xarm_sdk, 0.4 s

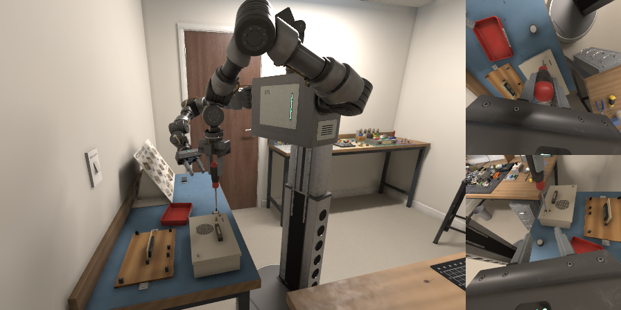R 425 -181 201, -6 84 -54, 100 7 -1, 44. L 425 -8 253, -2 -1 -100, -52 86 0, 29. Base. Camera 762 637 518, -52 -81 -27, -84 54 0
right.set_servo_cartesian([425.0, -181.1, 201.4, -179.4, -57.4, 93.5])
right.set_gripper_position(343)
left.set_servo_cartesian([424.8, -8.1, 253.4, 179.8, -0.9, -148.9])
left.set_gripper_position(222)
base.move(0.0, 0.0, 0.0)

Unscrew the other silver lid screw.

right.set_servo_cartesian([425.2, -181.1, 201.5, -179.3, -57.4, 93.4])
left.set_servo_cartesian([421.5, -11.3, 250.6, 179.8, -0.8, -156.7])
left.set_gripper_position(0)
